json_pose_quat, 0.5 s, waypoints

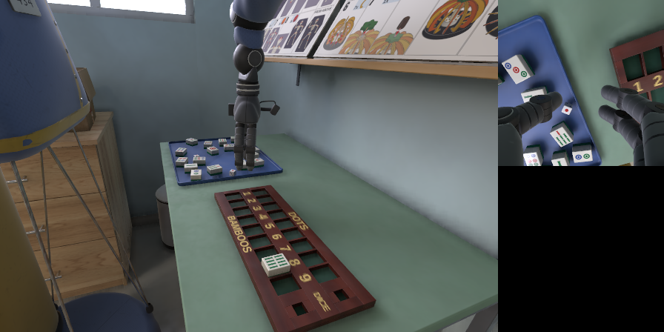R 581 -9 872, 0 -1 -100, -32 -95 0, 51, tips 0 -37 177, 15 36 178, -15 36 178. Camera 406 -655 1141, 25 88 -40, 96 -26 3
{"arm": {"position": [0.581, -0.009, 0.872], "rotation": [0.002, 0.987, -0.161, 0.002], "gripper": 0.051, "thumb": [0.000, -0.037, 0.177], "index": [0.015, 0.036, 0.178], "middle": [-0.015, 0.036, 0.178]}}

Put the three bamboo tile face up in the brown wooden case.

{"arm": {"position": [0.590, 0.069, 0.855], "rotation": [-0.001, 1.000, -0.029, 0.003]}}
